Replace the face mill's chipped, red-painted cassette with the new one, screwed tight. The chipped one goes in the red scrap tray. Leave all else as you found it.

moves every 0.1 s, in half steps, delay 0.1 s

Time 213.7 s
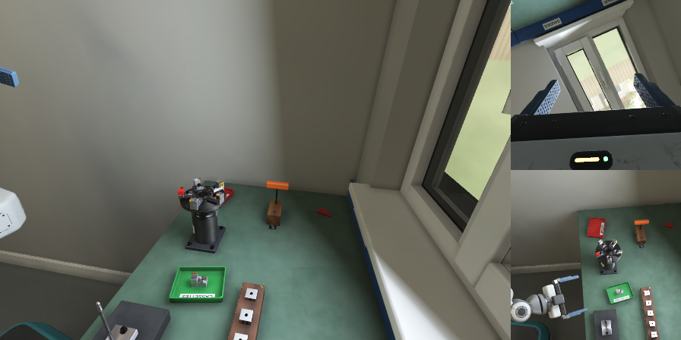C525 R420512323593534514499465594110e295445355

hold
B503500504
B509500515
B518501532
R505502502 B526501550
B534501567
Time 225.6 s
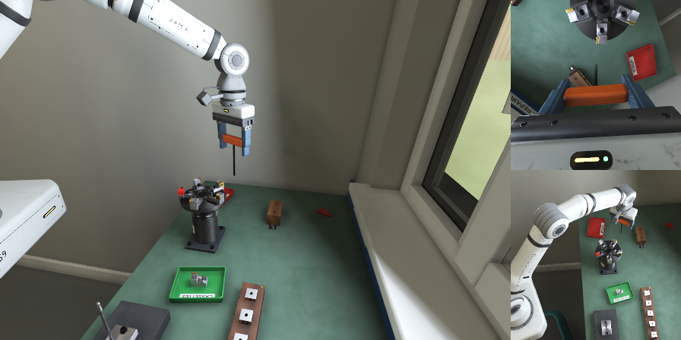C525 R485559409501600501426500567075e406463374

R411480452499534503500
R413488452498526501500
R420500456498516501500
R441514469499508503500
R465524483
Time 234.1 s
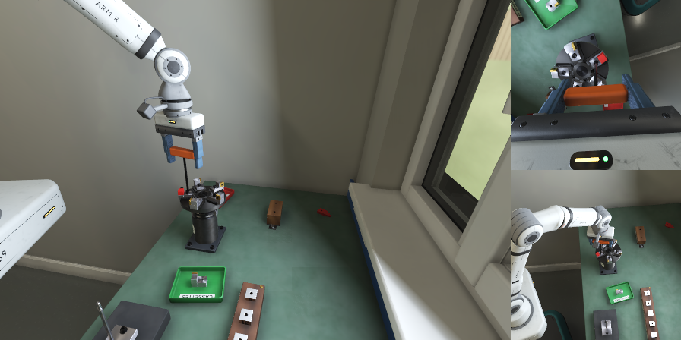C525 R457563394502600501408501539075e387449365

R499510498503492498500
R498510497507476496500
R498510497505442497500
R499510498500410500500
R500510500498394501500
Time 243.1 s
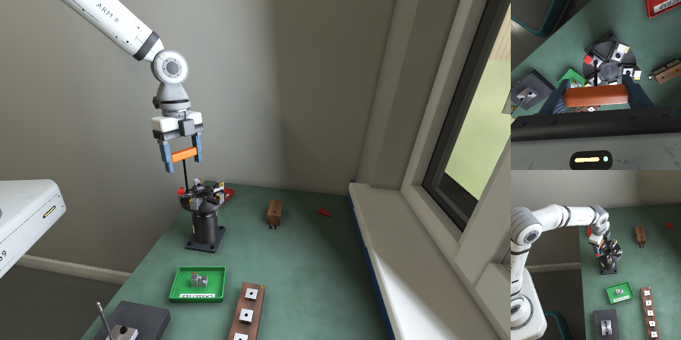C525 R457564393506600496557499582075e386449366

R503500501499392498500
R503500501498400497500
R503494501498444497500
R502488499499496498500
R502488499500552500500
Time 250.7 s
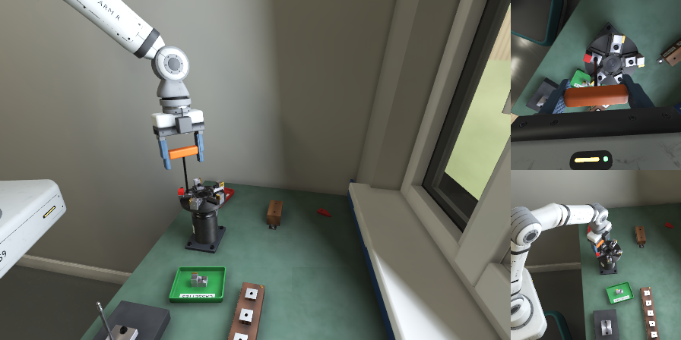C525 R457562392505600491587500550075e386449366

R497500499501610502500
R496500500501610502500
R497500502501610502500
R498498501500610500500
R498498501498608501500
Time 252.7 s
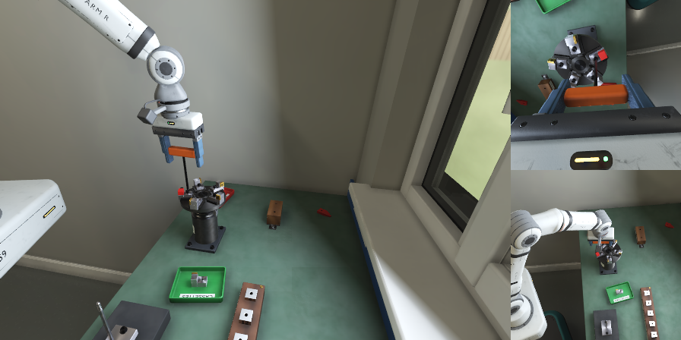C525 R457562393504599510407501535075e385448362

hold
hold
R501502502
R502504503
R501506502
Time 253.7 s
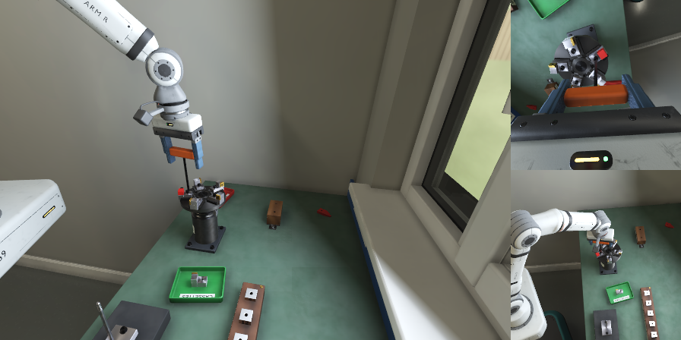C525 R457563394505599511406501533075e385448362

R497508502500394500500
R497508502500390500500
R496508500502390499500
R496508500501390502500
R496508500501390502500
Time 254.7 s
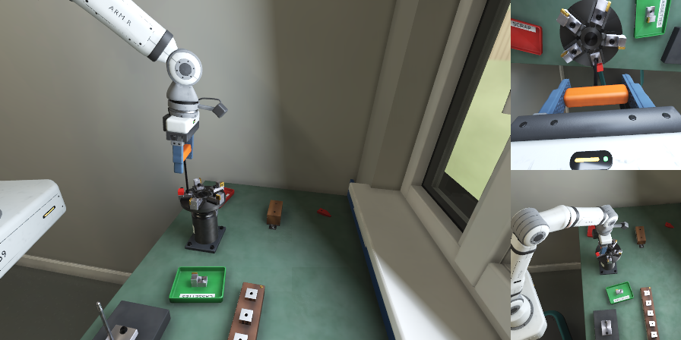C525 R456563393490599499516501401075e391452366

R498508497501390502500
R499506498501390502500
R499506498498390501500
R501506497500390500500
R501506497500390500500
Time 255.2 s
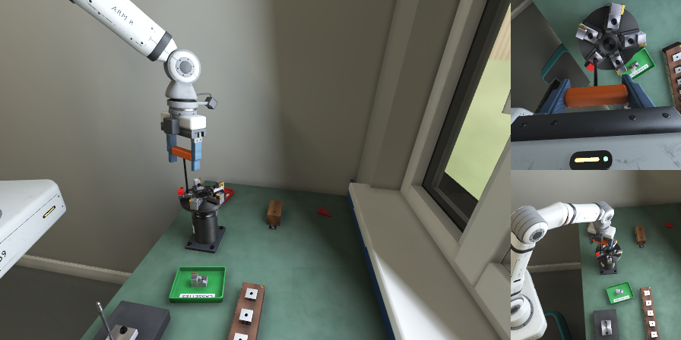C525 R457563392495599490587500451075e390452368

R501506497500392500500
R502506499498392501500
R503506498498390501500
R503506498499390498500
R503506501499390498500
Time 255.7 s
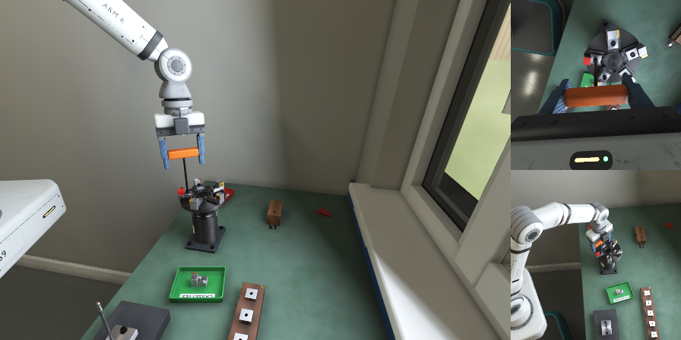C525 R457563392505599491588500547075e387450367

R503506501499390498500
R504506503499390498500
R504506503499390498500
R504504503499400498500
R503498501501444497500
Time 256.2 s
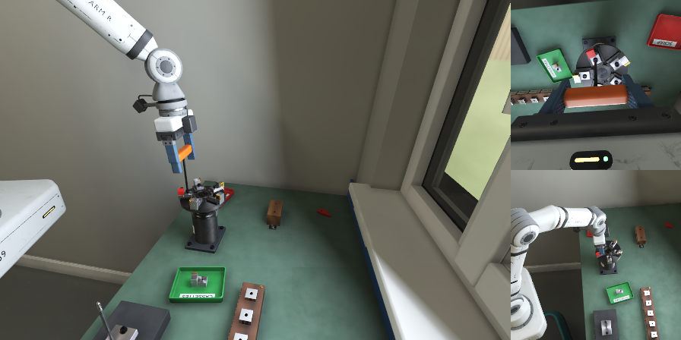C525 R458563393511599499501500600075e384448364

R502492499501496497500
R502492499500550500500
R499496498500588500500
R498500497498606501500
R498500497500608500500
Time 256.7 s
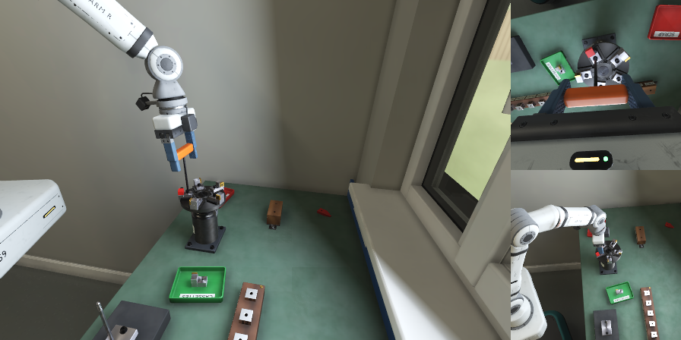C525 R458562392510599494547500589075e384448365

R497500499501608502500
R496500497499610503500
R497500499499610503500
R497500499500610500500
R497500499500610500500
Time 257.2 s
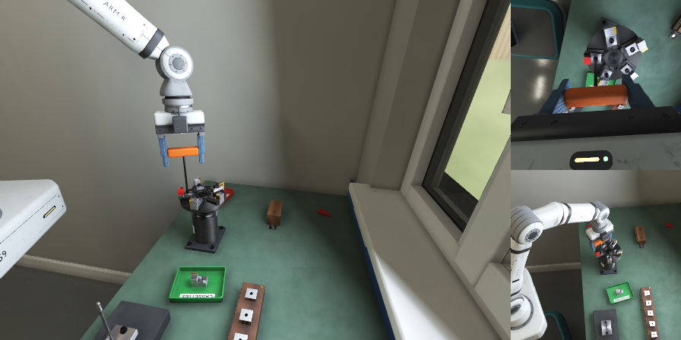C525 R457562392501599489600500508075e388450367

R496500500501610502500
R497500502501608502500
R497500502499608503500
R497498502498610501500
R499498503500610500500
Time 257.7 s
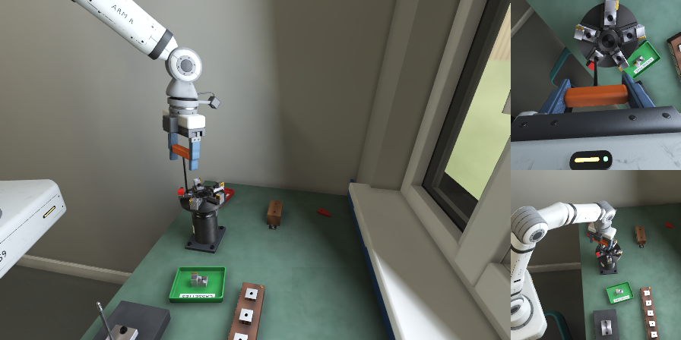C525 R456562393490599494559501420075e391452367

R499498503500610500500
R499500503501610502500
R499500503501608502500
R502500503500608500500
R502500503498610501500
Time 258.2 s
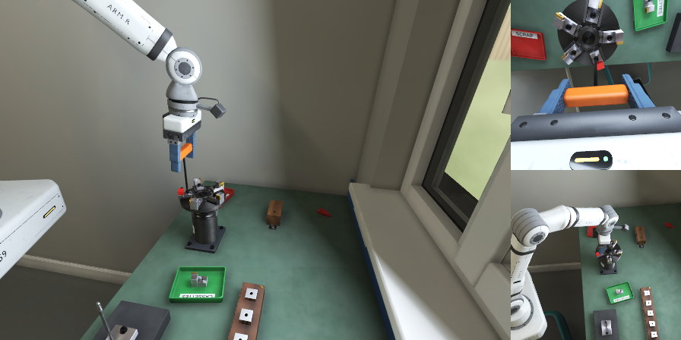C525 R456562393490599506463501407075e390451364

R501500502500610500500
R501498502500608500500
R501498502501608502500
R503500501501610502500
R504500500500610500500
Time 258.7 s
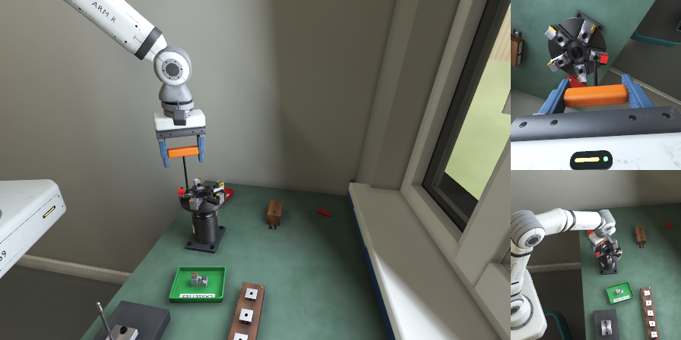C525 R457562394497599512404501472075e388449363

R502498499500608500500
R502498499498602501500
R502500499500566500500
R502500499500524500500
hold
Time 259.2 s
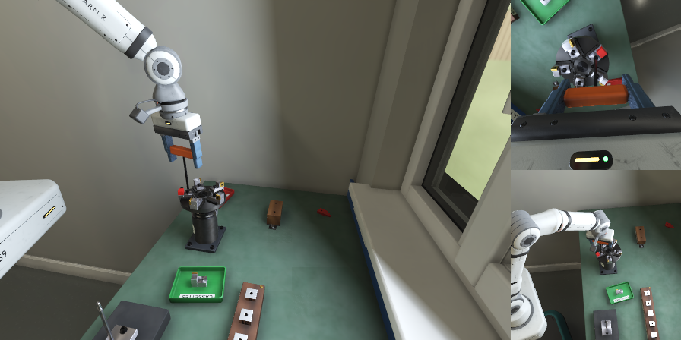C525 R458562394507599511413501549075e384448362

hold
R499502503
R499504503
R501506502
R500508500
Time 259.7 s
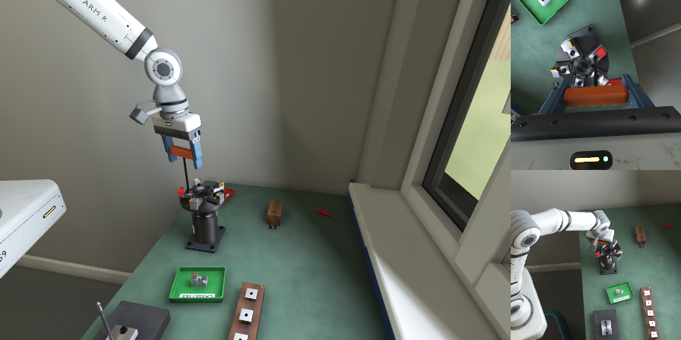C525 R458563394507599510413501549075e384448362

R500508500502492499500
R499508498502476499500
R498508501502442499500
R498508501502408499500
R497508502500392500500
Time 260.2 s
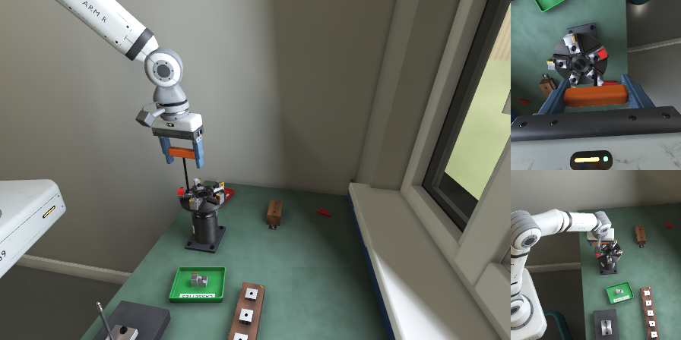C525 R457563394503599513401501511075e386449362

R497508502500390500500
R496508500502390499500
R496508500503390501500
R496508500501390502500
R496508500500390500500
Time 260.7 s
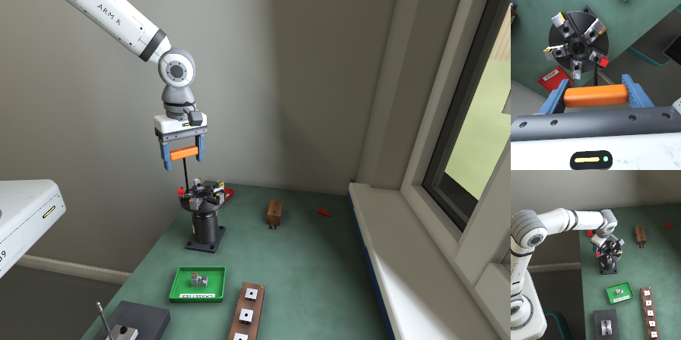C525 R457563393492599510430501429075e389450363

R495508498501390502500
R496508497501388502500
R498508497501388502500
R498508497500390500500
R499504498500390500500
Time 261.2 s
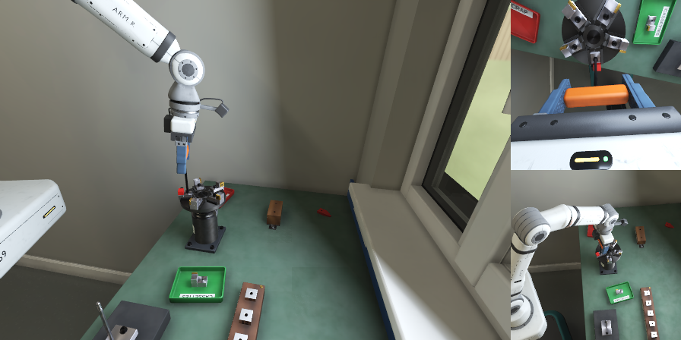C525 R456564393488599498523501403075e392452366

R499500498501390502500
R501500497501390502500
R501500497500392500500
R501500497500392500500
R502500499500392500500
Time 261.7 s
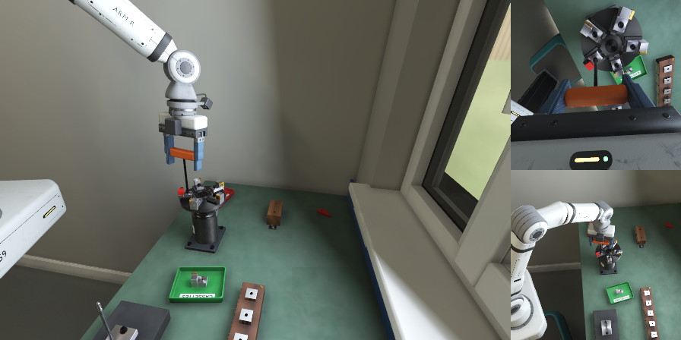C525 R457564392496599488595500468075e390452368

R503500498498390501500
R503500501498390501500
R503500501500392500500
R503500501500392500500
R503500501499392498500
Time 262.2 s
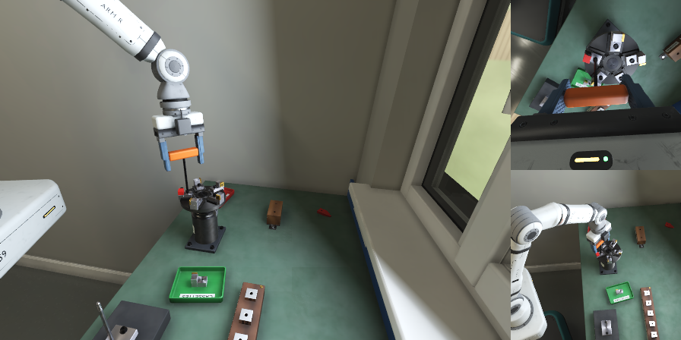C525 R457564392508599490578500563075e386450367

R504500503499392498500
R504500503499390498500
R502500503499398498500
R501494502499444498500
R502488499499498498500
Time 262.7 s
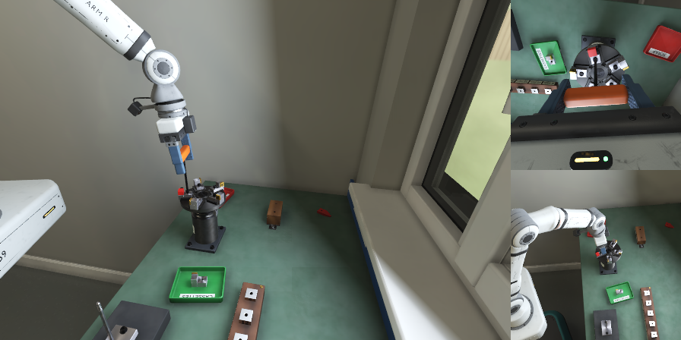C525 R458564393513599500495500600075e383448364

R502488499500550500500
R498494497500586500500
R498500497500604500500
R498502497498608501500
R499500498499608503500
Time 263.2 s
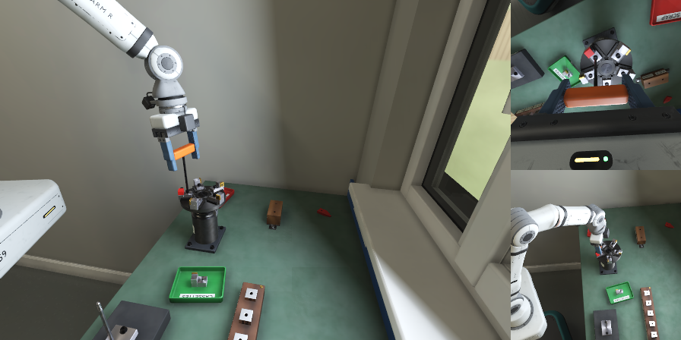C525 R458562392511599493555500584075e383448365

R497500499501606502500
R496500497500606500500
R495498498498608501500
R496498500500608500500
R496500500500606500500
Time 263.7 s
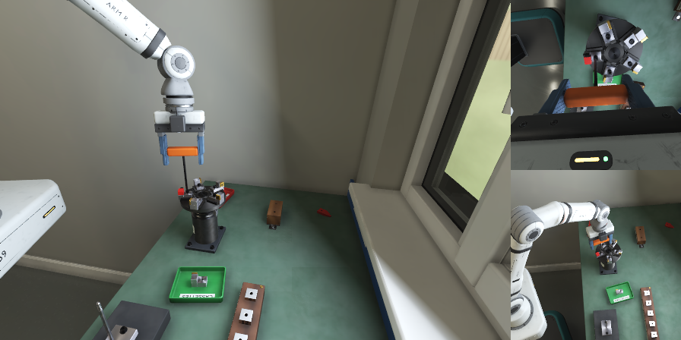C525 R457562392499599487600501500075e387450368

R496500500501606502500
R497500502501608502500
R499500503500608500500
R499498503500606500500
R497498504501606502500
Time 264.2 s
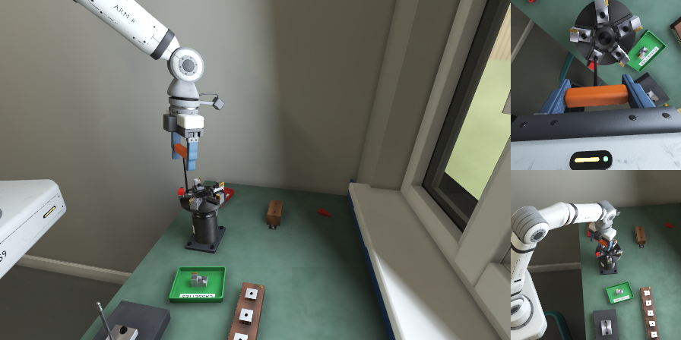C525 R456562392489599494555501416075e391452367

R497500504501600502500
R499500503500564500500
hold
hold
hold
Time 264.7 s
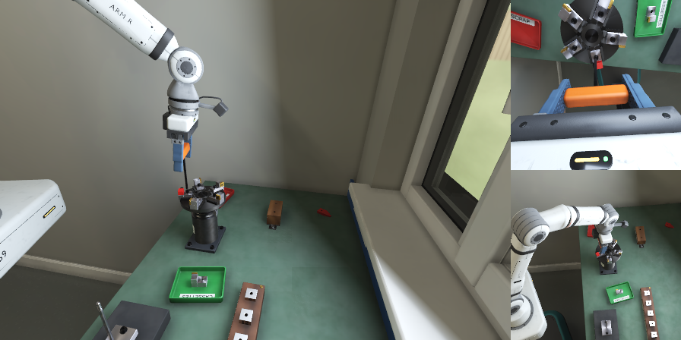C525 R456562393487599501500501400075e391452365

R500500500497538499500
R501500502497578499500
R502500503499592498500
R501500502500592500500
R501500502500594500500
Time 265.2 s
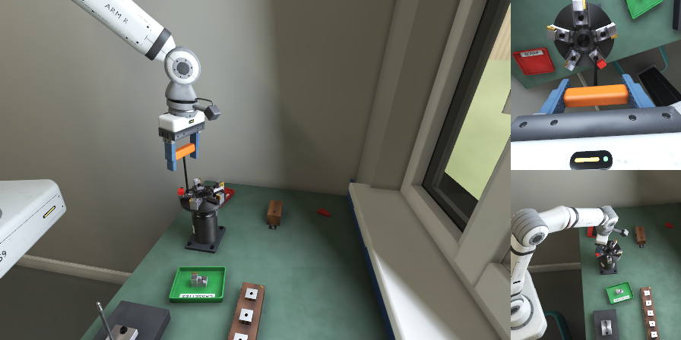C525 R456562394490599506450500414075e390451364

R503500501500594500500
R503498501500594500500
R503498501500594500500
R503500501498594501500
R502500499498594501500
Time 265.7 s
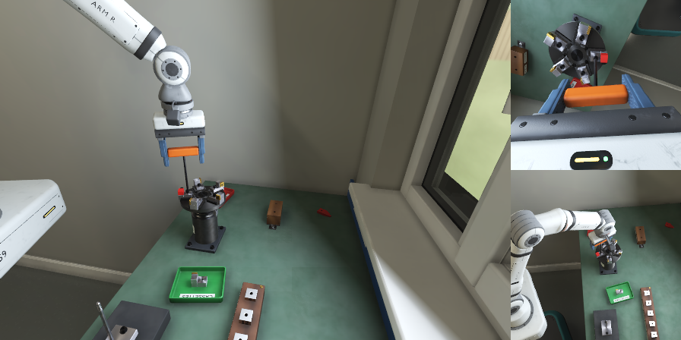C525 R457562394498599512401500483075e387449363

R502498499500594500500
R502498499500588500500
R502502499500556500500
R501504502
R500506500
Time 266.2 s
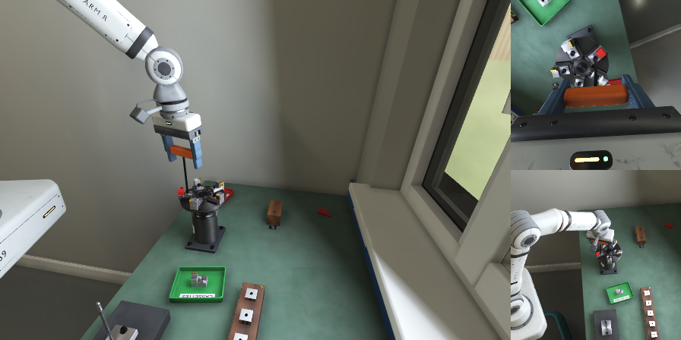C525 R458563394506599510413500549075e384448362

R499508498
R500506500500492500500
R498504501498476501500
R498502501500442500500
R497502499500408500500
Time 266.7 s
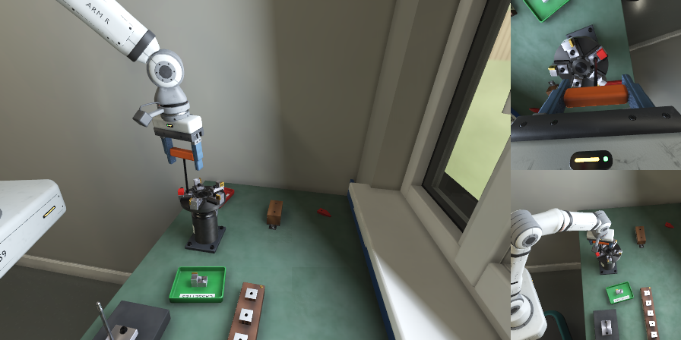C525 R457564394504599511405500530075e386449363

R496502500500392500500
R497502499500390500500
R497502499500390500500
R496502497500388500500
R496502497502388499500
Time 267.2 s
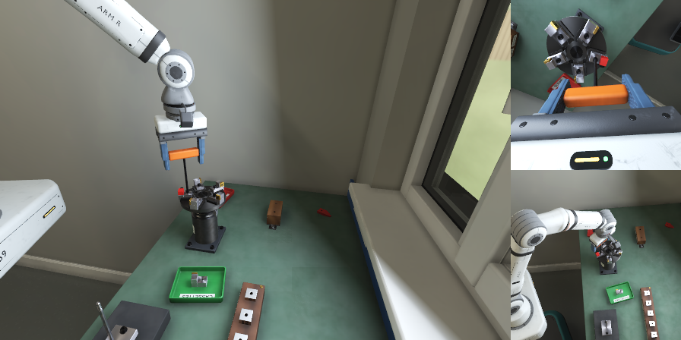C525 R457564394493599509417500444075e389450363

R498502497502390499500
R499502498500390500500
R499502498500388500500
R501502497502388499500
R501502497502388499500
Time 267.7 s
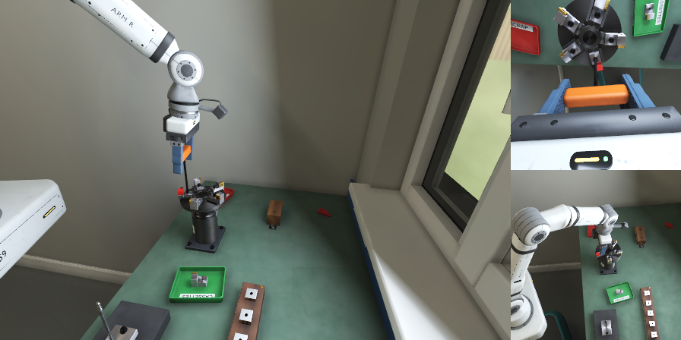C525 R456564393488599499505500400075e392452366

R501502497502390499500
R502502499502390499500
R502502499502388499500
R502502499501388502500
R503502501501388502500
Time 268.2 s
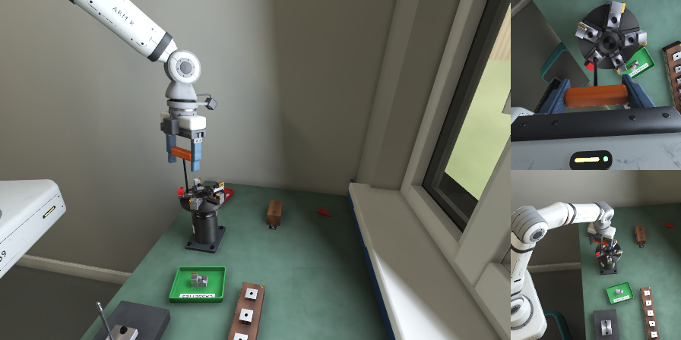C525 R457564392494599490587500452075e391452368

R503502501502390499500
R503502501502390499500
R503502501500388500500
R503502501501388502500
R501502502501390502500
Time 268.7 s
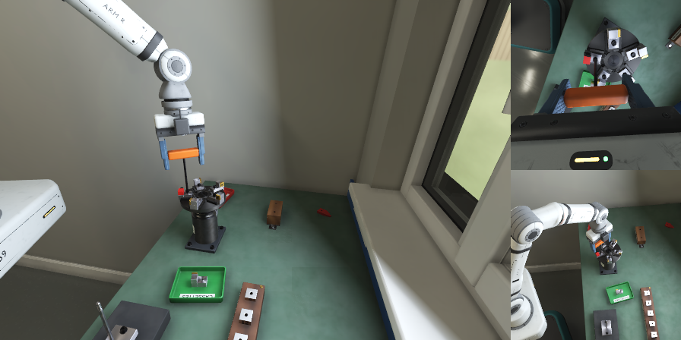C525 R457564392505599489587501549075e387450367

R501502502502390499500
R500502504500390500500
R500502504500390500500
R499500503501398502500
R500496500501442502500
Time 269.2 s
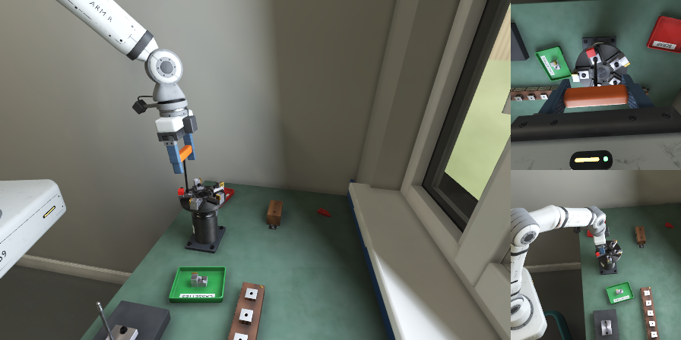C525 R458564393512599499504501600075e384448365

R500490500500490500500
R500488500
R498494501500504500500
hold
R500500500
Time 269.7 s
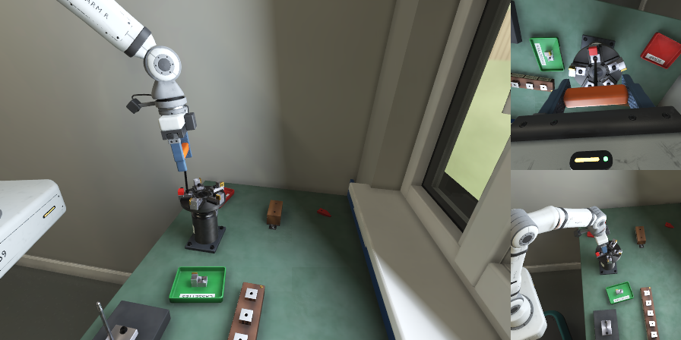C525 R458562393511599500492500600075e383448364

R499498498
R499492498
R503482501500504500500
R517466509500516500500
R532458516500532500500
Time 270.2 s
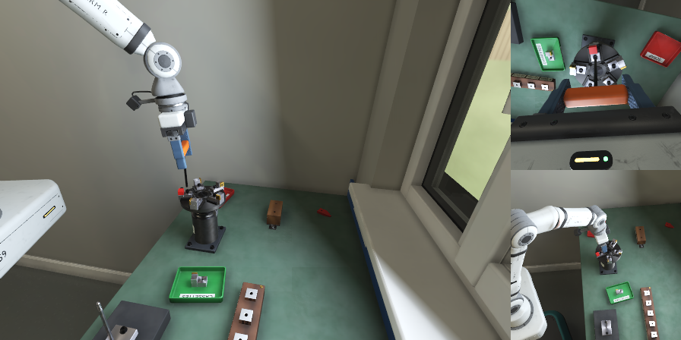C525 R458560393511599500494500600075e382447364

R540468521500552500500
R542486522500566500500
R539496520500572500500
R533500518500572500500
R529502516500572500500
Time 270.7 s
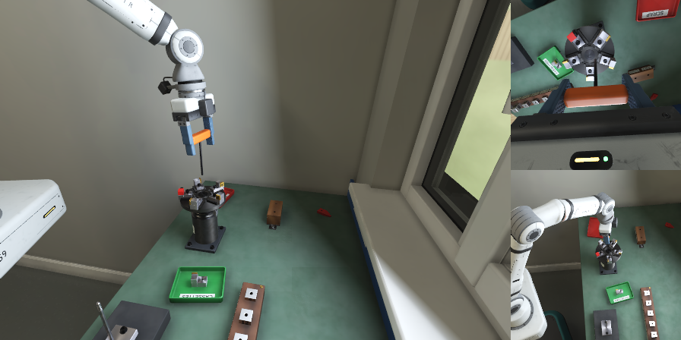C525 R469554398510599494547500588075e388450367

R526504513500572500500
R526504513500572500500
R524504514500572500500
R524506514500572500500
R524506514500572500500
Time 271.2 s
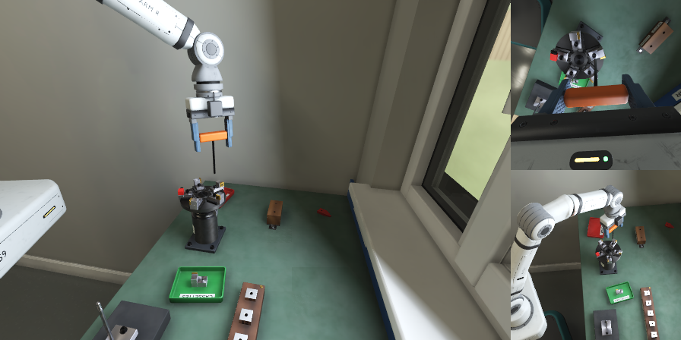C525 R476555402504599490591500541075e396456372

R524508514498572501500
R524508514498574501500
R524508514500574500500
R524508514500572500500
R522510515500572500500
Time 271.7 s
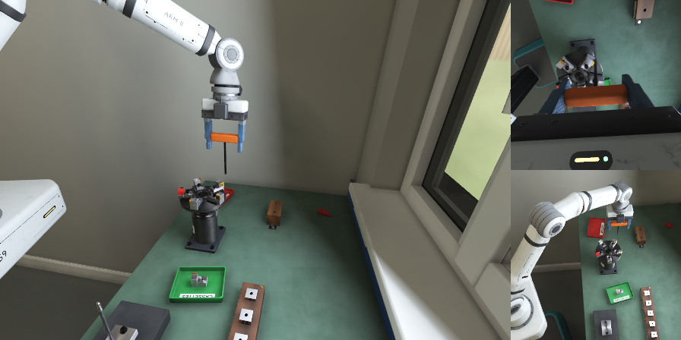C525 R482557406496599489597501474075e405463376

R525510516500572500500
R525510516500572500500
R522510515500572500500
R522512515500572500500
R523512517500572500500
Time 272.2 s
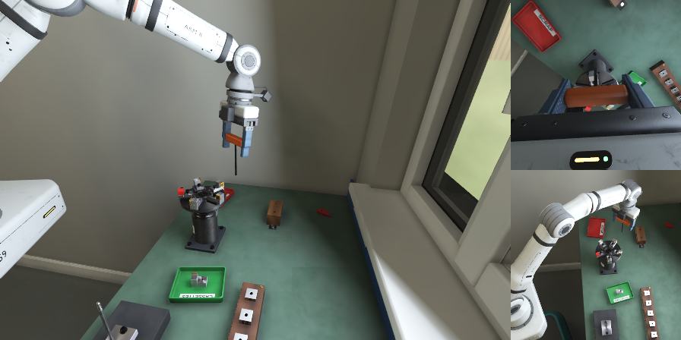C525 R489561410489599494554501416075e415472379

R525512516500572500500
R525512516500572500500
R524512514500572500500
R524512514500572500500
R523514517500574500500
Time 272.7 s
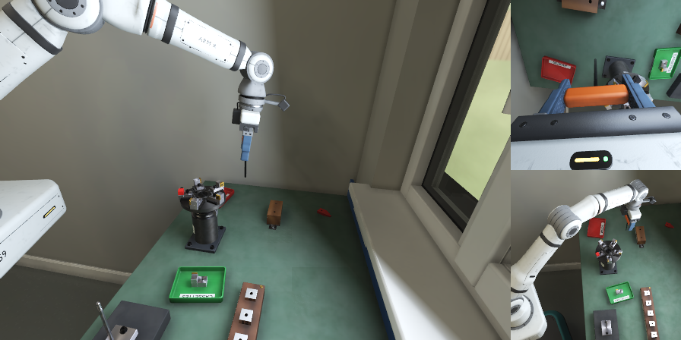C525 R496564414488599502490501400075e420479379

R523514517500574500500
R525514516500572500500
R524514514500572500500
R524514514500572500500
R524514514500572500500
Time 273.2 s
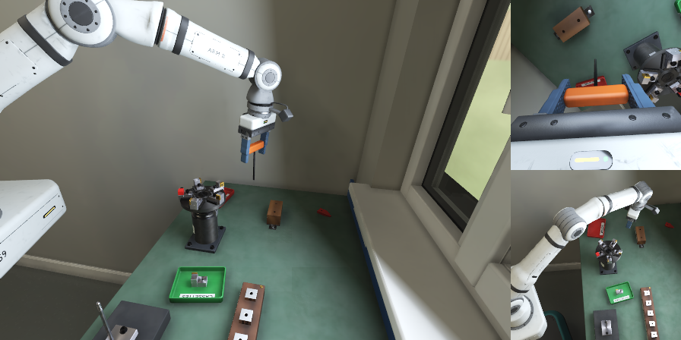C525 R502568418491599508435500424075e424484380

R525516516500572500500
R527518515500572500500
R527520515498572501500
R532526516498572501500
R540538521499570498500
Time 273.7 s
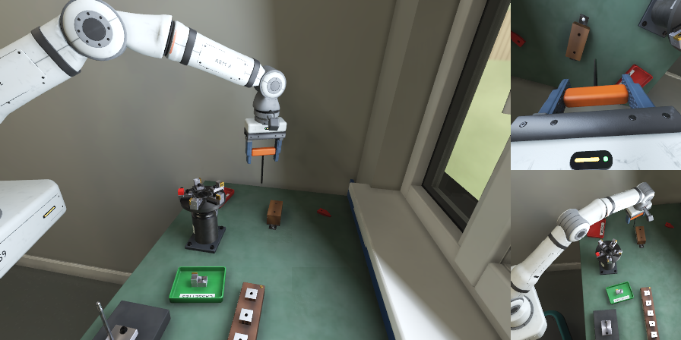C525 R510574423498599512401499488075e428491382

R547550526499564498500
R550566527500542500500
R546578525
R531570515
R514550508501500497500
